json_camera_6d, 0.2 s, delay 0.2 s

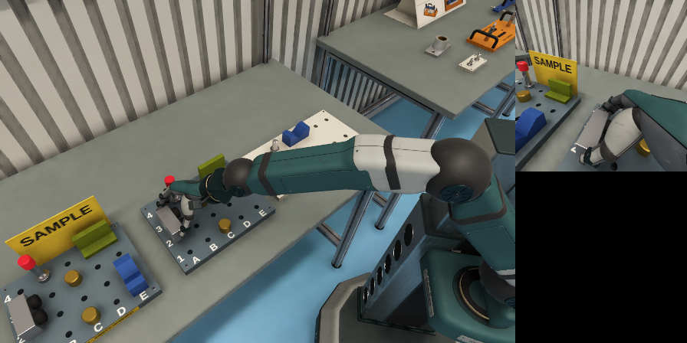R -199 112 780, -42 81 42, -64 -59 50, 74, tips 15 4 125, 23 93 126, 6 93 126. Base. Camera 733, 1 -65 -76
{"arm": {"position": [-0.199, 0.112, 0.780], "rotation": [-0.646, 0.058, -0.761, -0.638, -0.588, 0.497], "gripper": 0.074, "thumb": [0.015, 0.004, 0.125], "index": [0.023, 0.093, 0.126], "middle": [0.006, 0.093, 0.126]}, "base": [0.000, 0.000, 0.000]}

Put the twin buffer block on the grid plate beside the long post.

{"arm": {"position": [-0.199, 0.118, 0.788], "rotation": [-0.647, 0.059, -0.760, -0.638, -0.589, 0.497], "gripper": 0.059, "thumb": [0.017, 0.031, 0.123], "index": [0.023, 0.080, 0.126], "middle": [0.005, 0.079, 0.124]}, "base": [0.000, 0.000, 0.000]}
